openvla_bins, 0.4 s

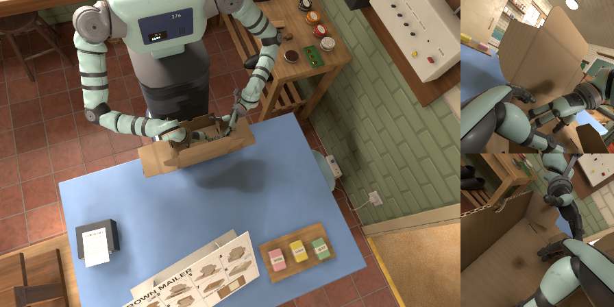R -130 -36 1241, -4 45 89, 96 -22 15, 81, tips 13 -7 103, 18 89 104, 3 90 105. L -68 -106 1211, -97 23 4, -21 -93 31, 81, tips 18 0 104, 17 -88 100, 4 -98 96. Base. Camera 2031, 8 -35 -93

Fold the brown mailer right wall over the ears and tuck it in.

128 128 128 128 128 128 255 128 128 128 128 128 128 128 128 128 134 137 126 117 129 119 100 127 111 126 128 142 132 128 140 134 128 128 128
